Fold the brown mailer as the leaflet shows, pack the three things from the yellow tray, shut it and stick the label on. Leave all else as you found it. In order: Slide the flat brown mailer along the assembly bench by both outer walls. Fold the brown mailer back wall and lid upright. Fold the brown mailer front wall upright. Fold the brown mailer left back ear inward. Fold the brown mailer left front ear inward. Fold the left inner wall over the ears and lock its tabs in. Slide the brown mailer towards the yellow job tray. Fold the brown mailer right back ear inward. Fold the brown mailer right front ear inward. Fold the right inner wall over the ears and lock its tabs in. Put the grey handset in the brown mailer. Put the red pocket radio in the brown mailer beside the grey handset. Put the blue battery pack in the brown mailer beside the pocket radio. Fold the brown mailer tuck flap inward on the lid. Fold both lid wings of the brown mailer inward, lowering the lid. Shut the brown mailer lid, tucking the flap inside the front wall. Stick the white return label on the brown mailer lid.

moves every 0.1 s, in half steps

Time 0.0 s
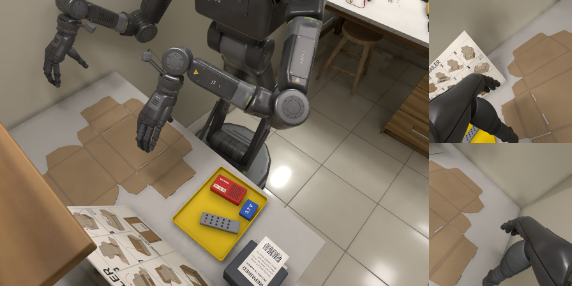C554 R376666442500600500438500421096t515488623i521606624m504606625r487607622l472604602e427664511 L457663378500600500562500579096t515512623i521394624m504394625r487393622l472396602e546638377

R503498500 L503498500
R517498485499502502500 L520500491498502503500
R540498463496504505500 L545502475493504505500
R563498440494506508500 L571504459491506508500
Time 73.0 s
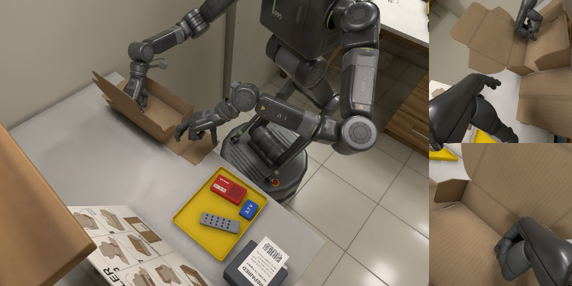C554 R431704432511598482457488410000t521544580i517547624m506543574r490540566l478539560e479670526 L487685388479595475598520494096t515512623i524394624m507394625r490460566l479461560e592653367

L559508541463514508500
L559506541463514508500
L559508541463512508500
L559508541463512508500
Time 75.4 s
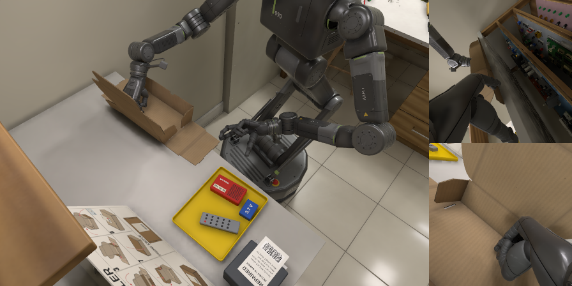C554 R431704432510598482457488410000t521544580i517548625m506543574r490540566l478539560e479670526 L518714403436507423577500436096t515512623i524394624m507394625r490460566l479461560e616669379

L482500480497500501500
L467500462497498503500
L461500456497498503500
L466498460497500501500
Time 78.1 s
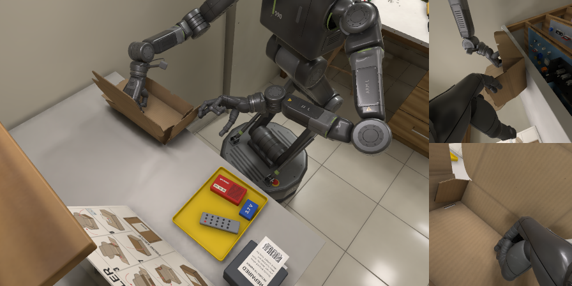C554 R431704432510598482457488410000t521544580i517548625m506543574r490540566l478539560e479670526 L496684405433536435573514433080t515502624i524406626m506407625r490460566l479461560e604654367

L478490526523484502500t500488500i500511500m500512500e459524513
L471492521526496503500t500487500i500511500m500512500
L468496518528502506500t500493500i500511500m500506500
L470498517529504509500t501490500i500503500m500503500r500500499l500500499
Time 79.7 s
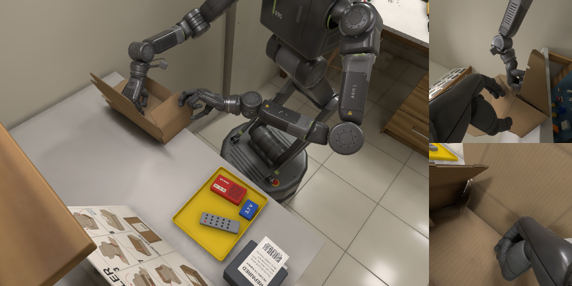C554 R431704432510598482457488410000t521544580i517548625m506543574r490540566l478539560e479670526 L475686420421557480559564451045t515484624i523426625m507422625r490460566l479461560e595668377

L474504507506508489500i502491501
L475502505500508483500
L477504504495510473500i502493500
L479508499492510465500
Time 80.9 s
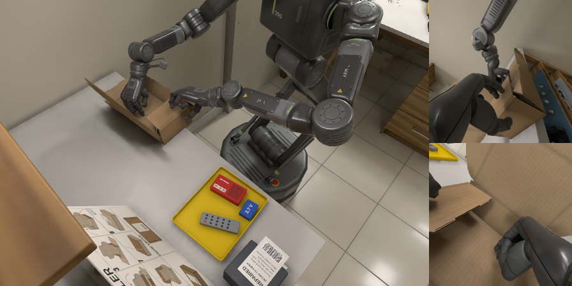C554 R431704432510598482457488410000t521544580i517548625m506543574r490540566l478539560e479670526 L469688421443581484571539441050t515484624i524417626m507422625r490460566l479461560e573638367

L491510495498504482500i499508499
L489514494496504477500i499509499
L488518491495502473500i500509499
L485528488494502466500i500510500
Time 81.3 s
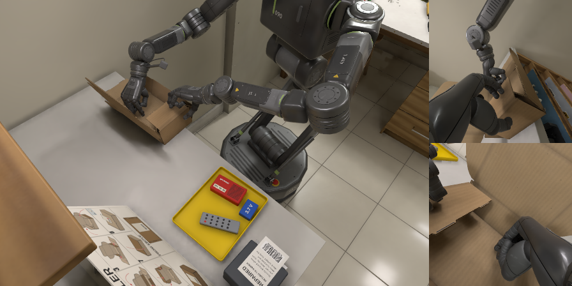C554 R431704433510598482457488410000t521544580i517549625m506543574r490540566l478539560e479670526 L468688421454588486573528438049t515484624i523419625m507422625r490460566l479461560e566626367

L483534483491502462500
L488536481491498471500i500509500
Ri498513502 L492540480i500508500
hold
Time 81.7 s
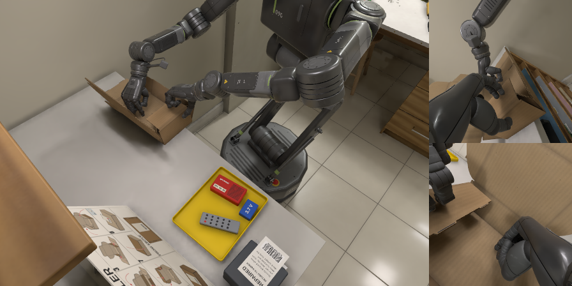C554 R431704433510598481457487410000t521544580i517550625m506543574r490540566l478539560e479670525 L467687422465592486575519436047t515484624i524422624m507422625r490460566l479461560e557610372

Li500508501
L499542480492496493500
L502540484492494499500
L504538484493492506500i499508501
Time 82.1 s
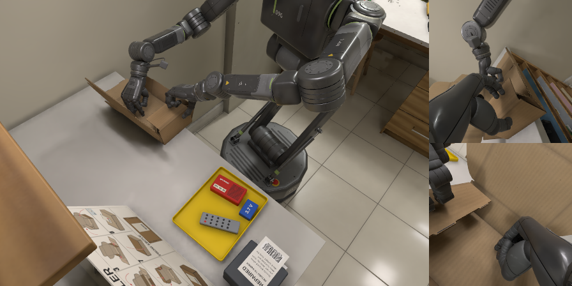C554 R431704433510598481457488410000t521544580i517550625m506543574r490540566l478539560e479670525 L467687421462591486574521437047t515484624i524422625m507422625r490460566l479461560e558612371

L507534488496492511500
L507528488497492514500i499508501
L507524494496494516500i499509500
L507518498498494516500
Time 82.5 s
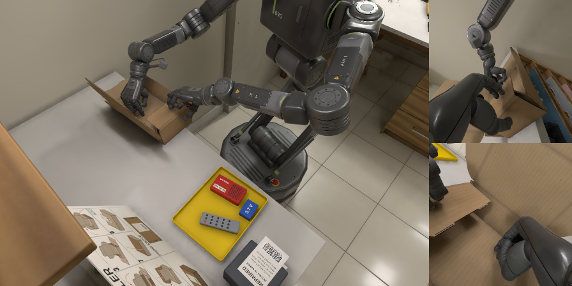C554 R431704432511598482457488410000t521544580i517548624m506543574r490540566l478539560e478670525 L468688420450585485573532439048t515484624i523421627m507422625r490460566l479461560e566627367

L508512501498494516500i500510499
L508506501500496517500
L508502501502496518500
R500524500 L506502500504496518500i501507498
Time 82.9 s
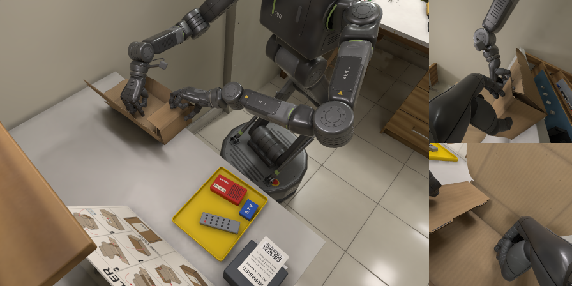C554 R431704432511598482457488410000t521544580i517548624m506543574r490540566l478539560e479670526 L469688421441579485570541442045t515484624i523426626m507422625r490460566l479461560e574640367

R493524491503496497500 L501502498502494511500i501505498
R485524482503494497500 L492502493500494504500i501502499
R479524475503492499500i497516503 L481502487500492500500i501500500e490502503
R478524473504490500500 L478504483500490500500i501498500e488502504
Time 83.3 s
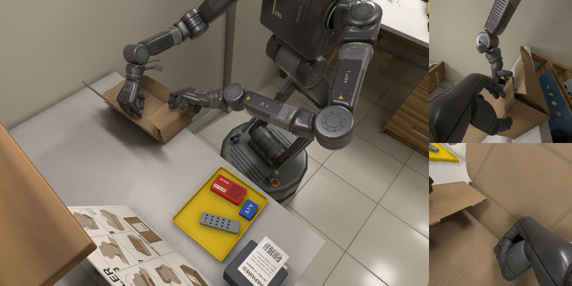C554 R428705428512598482462488408000t521544580i518545624m506543574r490540566l478539560e477668521 L468688419438576482571545446044t515484624i524428625m507422625r490460566l479461560e576645368

R476522472504490500500 L478504483500490500500i501497500
R478522473503490499500 L478504485500490500500i500497500
R479524475503492499500 L480504486500490500500i500497500
R484524481503492499500i497516503 L483504489500492500500i500497501
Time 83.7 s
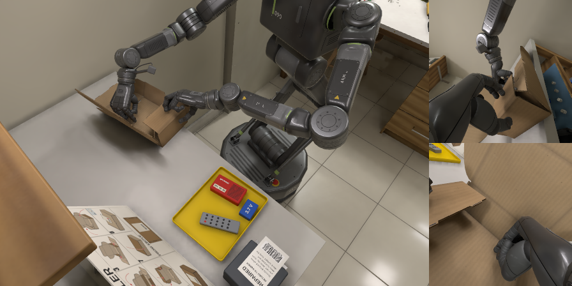C554 R423705423513598484468489406000t521544580i518545623m506543574r490540566l478539560e475662511 L464688417439576478574546451046t515484624i524424625m507422625r490460566l479461560e574646369

R490522488 L488502493i500498501
L493502495
Li499499500
hold
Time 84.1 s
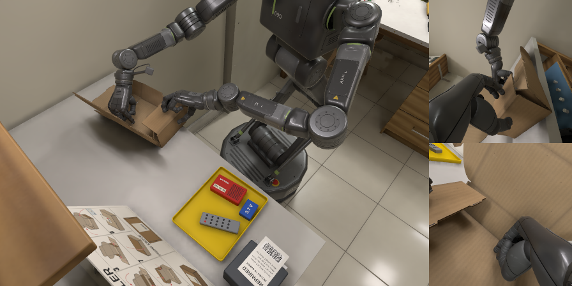C554 R422705422513598484469489406000t521544580i518544623m506543574r490540566l478539560e474659508 L463688416439576478575546452047t515484624i524422626m507422625r490460566l479461560e573647370

Rm500501501
hold
R501520503 Li500501500
R502502505
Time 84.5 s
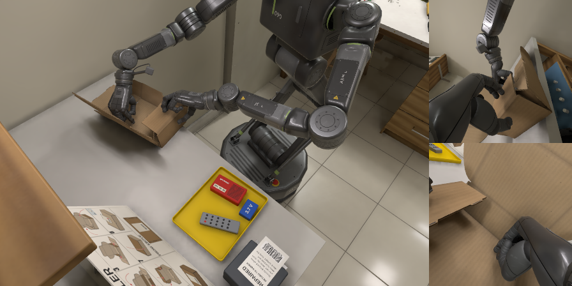C554 R423705422513598484469489406000t521544580i518545624m506544575r490540566l478539560e474659508 L463688416439576478575546452047t515484624i523421625m507422625r490460566l479461560e573647370

R505478508 Li501501500
R510442514i498515503
R517410523i500499500m500499499
R525398535499502502500i501494498 L504500501498498499500i500502500
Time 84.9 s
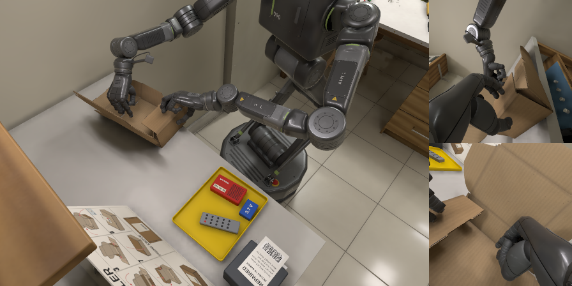C554 R424695425513598485469490405000t521544580i516556627m506544575r490540566l478539560e473660514 L463688416439576478575546452048t515484624i524421625m507422625r490460566l479461560e573647370

R537404539499502502500i501492498 L503500503i500503500
R561438544497504507500e501518573
R585476547495508513500i500497499
R603502551494512515500
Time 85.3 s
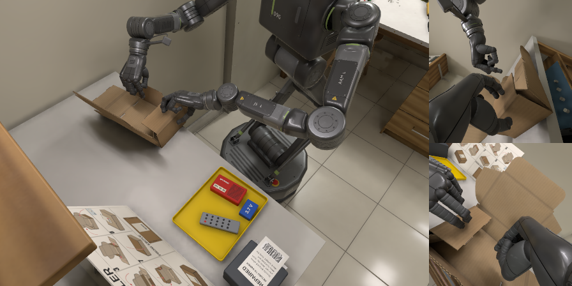C554 R438681435505598482465485407000t521544580i517548624m506543574r490540566l478539560e473664529 L463688416439576477575546452047t515484624i524422625m507422625r490460566l479461560e573647370

R606508548494512515500 Li500503500
R604512547494512517500
R601516544496512518500
R572534529496508511500
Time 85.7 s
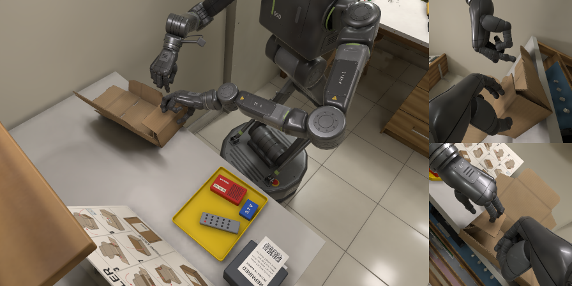C554 R458684444491597478460477412000t521544580i517547624m506543574r490540566l478539560e483673545 L463688416439576477575546452047t515484624i523422626m507422625r490460566l479461560e573647370

R536552511498504506500
R508554496
R495540485 Li501503499
R489518479
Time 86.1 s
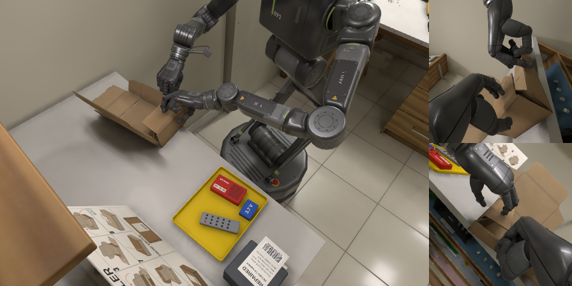C554 R460694443490597478459476412000t521544580i517547624m506543574r490540566l478539560e488678548 L463688416439576477575546452047t515484624i523422625m507422625r490460566l479461560e573647370

R486498475i500501501
R484488475i500502501 Li501502500
R484486475i499504501
R490488481
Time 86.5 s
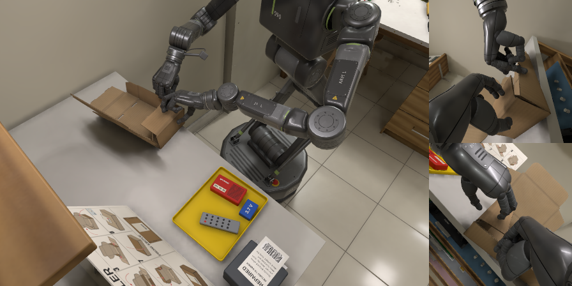C554 R456693438490597478459476412000t521544580i518545623m506543574r490540566l478539560e486677543 L463688416439576477575546452046t515484624i523424625m507422625r490460566l479461560e573647370

hold
Ri499503501 Li501500501
R500498500i499507502
R501498503
R508494514i499505502 Li502499500
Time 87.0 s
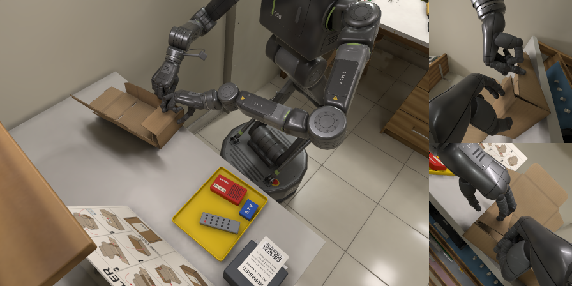C554 R456692438490597478459476412000t521544580i518545624m506543574r490540566l478539560e486677542 L463688416439576477575546452046t515484624i523424626m507422625r490460566l479461560e573647370

R514484526i499505502
R505452527i499503501
R489418519i500499500 Li501499500
R471400504497500501500 Li501499500
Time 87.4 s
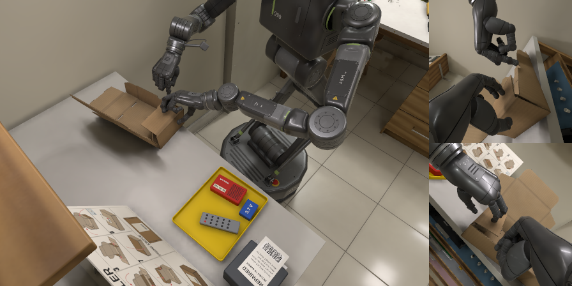C554 R457683442489597478459475412000t521544580i517549625m506543574r490540566l478539560e483674545 L463688416439576477575546452047t515484624i524423625m507422625r490460566l479461560e573647370

R457402490492500504500
R444410477487502506500
R435418467485502507500
R430422463485502507500
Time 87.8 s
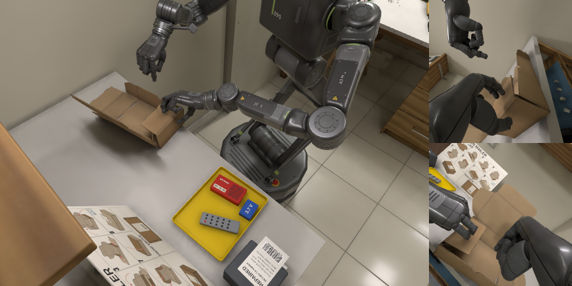C554 R446664438486595470459467415000t521544580i517548625m506543574r490540566l478539560e476667538 L463688416439576477575546452047t515484624i524423625m507422625r490460566l479461560e573647370

R428422463484502509500 Li501499501
R430422463482502508500
R430424463482502508500
R431428457484504509500
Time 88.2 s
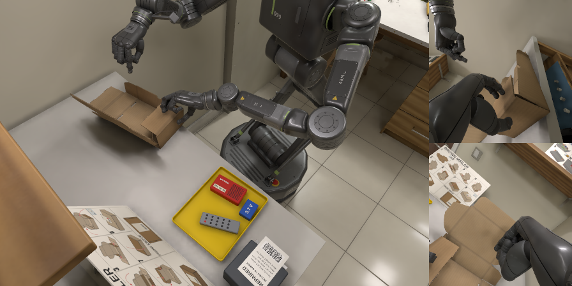C554 R430648429481590460460455420000t521544580i517548625m506543574r490540566l478539560e470660529 L463688416439576477575546452047t515484624i524422626m507422625r490460566l479461560e573647370

R431436451485504507500
R433456434489502507500 Li500499500
R434480420492500504500
R440502409497500503500
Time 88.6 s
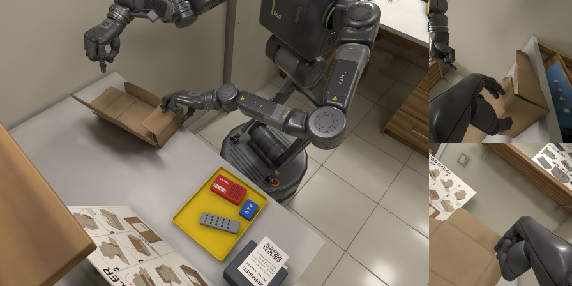C554 R415639416477585453461448424000t521544580i517548625m506543574r490540566l478539560e467651515 L463688416439576477575546452047t515484624i524422626m507422625r490460566l479461560e573647370

R443510406 Li501500499
R450512415499502502500
R456510428
R462512437
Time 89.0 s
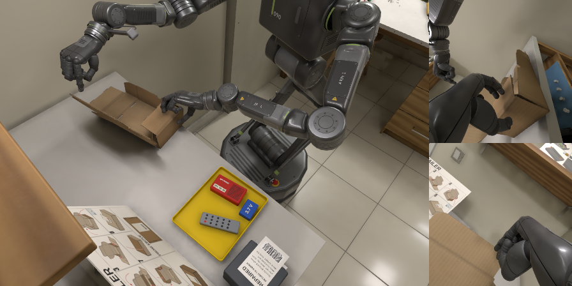C554 R404641398477585453461448424000t521544580i517548625m506543574r490540566l478539560e469638497 L463688416439576477575546452048t515484624i524421625m507422625r490460566l479461560e573647370

R469524450 Li500501500
R482538468
R500542500 Li500502501
R516532527
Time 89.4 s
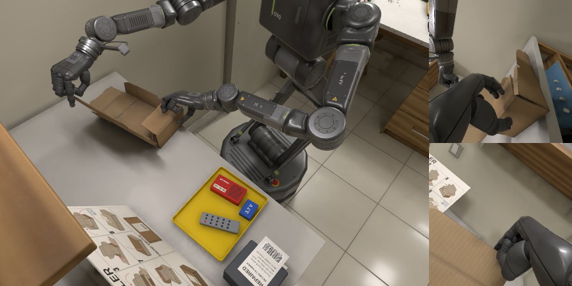C554 R400647391476585453461447424000t521544580i517548625m506543574r490540566l478539560e473631488 L463688416439576477575546452048t515484624i524421625m507422625r490460566l479461560e573647370

R527512548
R533490555i500499500
R536484558m500500501
R534484557 Li501501500
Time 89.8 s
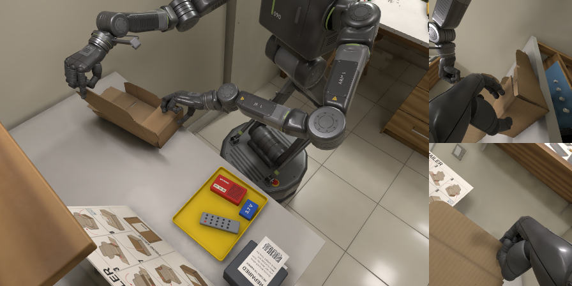C554 R406647401475585453461447425000t521544580i517549625m506543573r490540566l478539560e470645501 L463688416439576477575546452047t515484624i524422626m507422625r490460566l479461560e573647370

R534486553
R532488550m500501501
R531490548
R529490547
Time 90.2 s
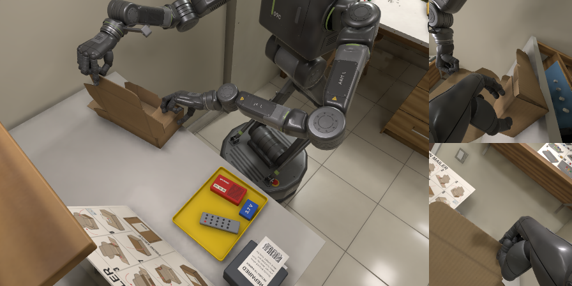C554 R413645411476585453461447425000t521544580i517547624m506544575r490540566l478539560e469652512 L463688416439576477575545452046t515484624i524423626m507422625r490460566l479461560e573647370

R528492545
R525494541
R526496539e499512542
R523496536i500501500 Li500500499
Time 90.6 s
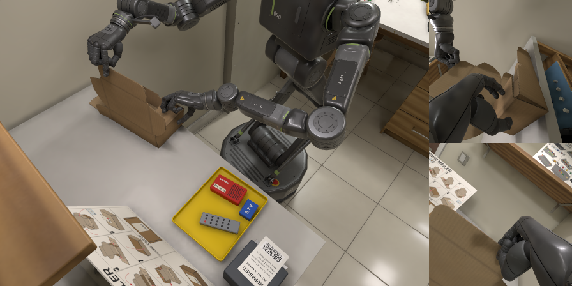C554 R418644420476585453461447425000t521544580i517547624m506544575r490540566l478539560e469656520 L463688416439576477575545452047t515484624i524422626m507422625r490460566l479461560e573647370

R515498523
R507498509
Ri500502501 Li499501500
hold
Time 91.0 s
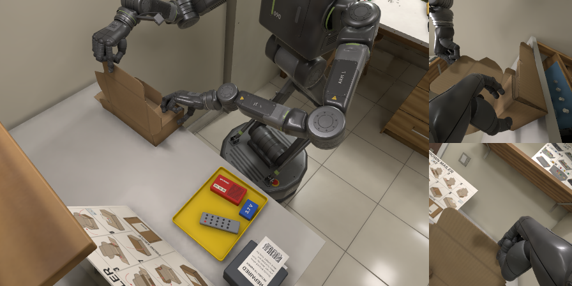C554 R420644423476585453461447425000t521544580i518546624m506544575r490540566l478539560e469657523 L463688416439576477575545452047t515484624i524421625m507422625r490460566l479461560e573647370

Ri499503501
R502498501
R504498500 Li500502500
R506496500
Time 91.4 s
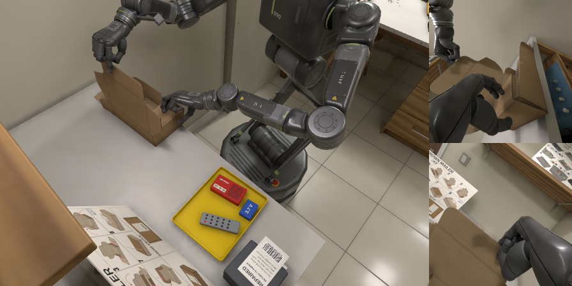C554 R420644423476585453461447425000t521544580i517549625m506544575r490540566l478539560e469657523 L463688416439576477575545452047t515484624i523421625m507422625r490460566l479461560e573647370

hold
hold
L496500500500508496500i500503501
Ri500499500 L489502500499516491500
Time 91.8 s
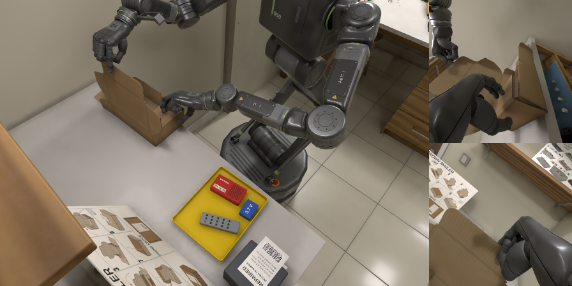C554 R420643423476585453461447424000t521544580i517549625m506544575r490540566l478539560e469657523 L462688416440577479574544449047t515484624i523423626m507422625r490460566l479461560e572646370

L487502501498520489500
Ri500498499 L488502504498520489500
L490502503497514484500i501500500
Ri500498499 L493504502497508480500i501499499
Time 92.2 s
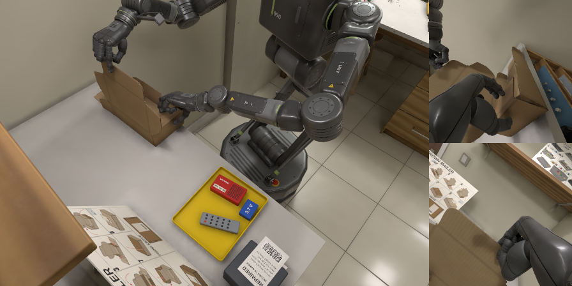C554 R420643423476585453461447424000t521544580i517547624m506544575r490540566l478539560e469657523 L460690417446583485572536440046t515484624i523424626m507422625r490460566l479461560e566634369

Ri500501501 L495504502496504477500
Ri499502501 L497506503495504479500
L497502501497502486500i501499500
Ri500499500
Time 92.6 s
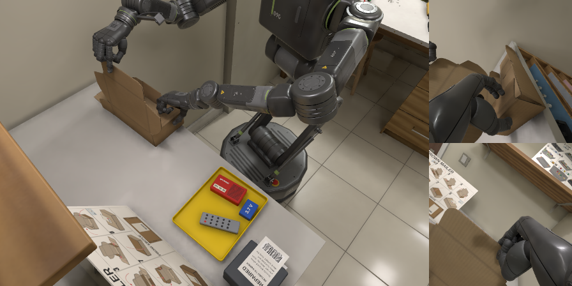C554 R420643423476585453461447425000t521544580i517550625m506544575r490540566l478539560e469657523 L459691417456588484574526438047t515484624i524423625m507422625r490460566l479461560e558620371

Ri500497499 L503500499
hold
Ri500497499 L502502501499500497500i500500501
L499508504497502484500
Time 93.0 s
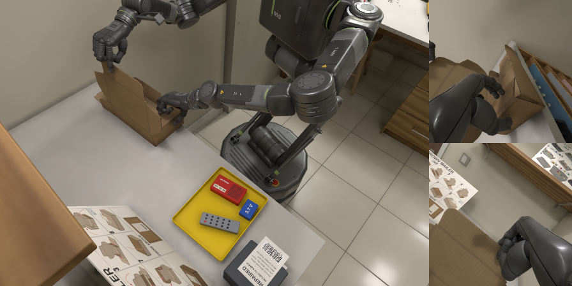C554 R420643423476585453461447424000t521544580i517548624m506544575r490540566l478539560e469657523 L459691417457589484574524438047t515484624i524422626m507422625r490460566l479461560e557619371

L497516503493504472500
L494520500491502471500
L494526498491500478500
L496530499492500482500
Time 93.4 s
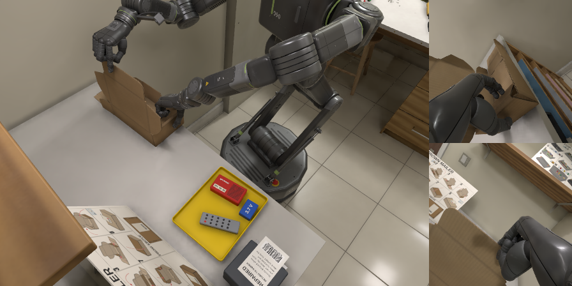C554 R420643423476585453461447425000t521544580i517547624m506544575r490540566l478539560e469657523 L458695417472594481576509436048t515484624i524421626m507422625r490460566l479461560e544602383

L499528497493500485500i500502499
L501518498
Ri500499500
Ri499500500
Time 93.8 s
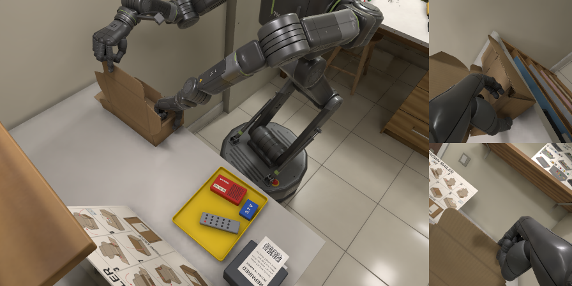C554 R420643423476585453461447425000t521544580i517547624m506544575r490540566l478539560e469657523 L458698416478595478576503436048t515484624i524421625m507422625r490460566l479461560e538598392

Ri500501500 Li500502500
R500496496i500501500 Li500503500
R486494480
R473488462 Li500504501
